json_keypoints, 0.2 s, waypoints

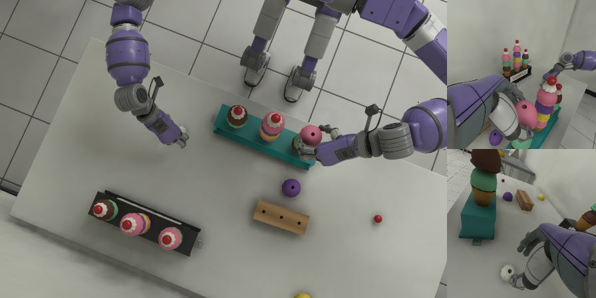R 513 -213 809, -15 9 -99, 51 86 0, 46, tips 15 16 124, 24 77 125, 6 77 125, -10 40 66. L 429 149 1031, -29 -50 -82, -86 50 0, 51, tips 14 -13 125, 24 -78 125, 6 -79 125, -10 -43 55. Base. Camera 695 16 2256, -12 -5 -99, -37 93 0
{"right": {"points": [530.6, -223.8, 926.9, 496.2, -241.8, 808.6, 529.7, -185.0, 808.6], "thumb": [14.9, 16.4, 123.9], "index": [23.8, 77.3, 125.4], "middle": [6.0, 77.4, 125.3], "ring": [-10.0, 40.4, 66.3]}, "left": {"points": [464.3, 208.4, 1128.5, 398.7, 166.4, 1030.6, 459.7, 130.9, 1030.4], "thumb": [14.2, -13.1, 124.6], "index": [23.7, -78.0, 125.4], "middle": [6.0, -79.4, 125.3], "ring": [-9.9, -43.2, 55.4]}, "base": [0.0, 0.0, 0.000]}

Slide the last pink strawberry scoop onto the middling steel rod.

{"right": {"points": [530.7, -223.8, 926.8, 496.3, -241.8, 808.5, 529.9, -184.9, 808.5], "thumb": [15.0, 16.4, 123.9], "index": [23.8, 77.6, 125.5], "middle": [6.0, 77.3, 125.8], "ring": [-9.2, 40.3, 65.8]}, "left": {"points": [464.7, 207.5, 1099.4, 405.5, 161.7, 1001.6, 453.5, 133.7, 1001.4], "thumb": [15.2, -25.3, 123.5], "index": [23.7, -72.0, 125.1], "middle": [5.7, -73.3, 124.0], "ring": [-9.9, -43.3, 55.4]}, "base": [0.1, 0.1, 0.000]}
